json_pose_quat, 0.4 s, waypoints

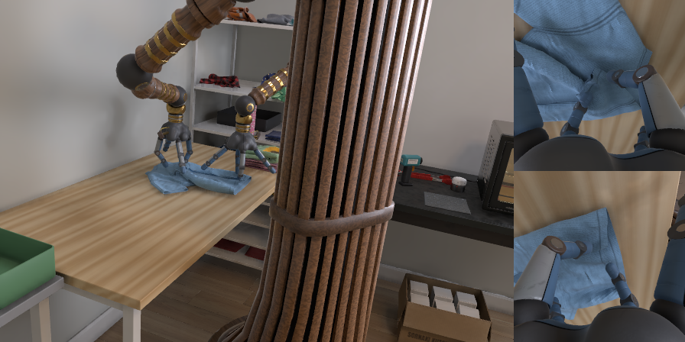R 502 -55 826, 0 1 -100, -91 41 0, 42, tips 0 -30 179, 145 0 159, 0 31 179, -146 0 157. L 669 164 836, 1 1 -100, 15 99 1, 42, tips 0 31 179, 146 0 157, 0 -31 179, -146 0 158. Base. Camera -981 888 1427, 78 -54 -32, -54 -83 9
{"right": {"position": [0.502, -0.055, 0.826], "rotation": [0.002, -0.542, 0.840, 0.004], "gripper": 0.042, "thumb": [0.000, -0.030, 0.179], "index": [0.145, 0.000, 0.159], "middle": [0.000, 0.031, 0.179], "ring": [-0.146, 0.000, 0.157]}, "left": {"position": [0.669, 0.164, 0.836], "rotation": [0.004, 0.074, 0.997, 0.003], "gripper": 0.042, "thumb": [0.000, 0.031, 0.179], "index": [0.146, 0.000, 0.157], "middle": [0.000, -0.031, 0.179], "ring": [-0.146, 0.000, 0.158]}, "base": [0.000, 0.000, 0.000]}

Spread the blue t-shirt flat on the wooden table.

{"right": {"position": [0.484, -0.043, 0.880], "rotation": [-0.001, -0.510, 0.860, 0.002], "thumb": [0.000, -0.031, 0.179], "index": [0.146, 0.000, 0.158], "ring": [-0.145, 0.000, 0.158]}, "left": {"position": [0.649, 0.177, 0.891], "rotation": [0.003, 0.074, 0.997, 0.003]}}
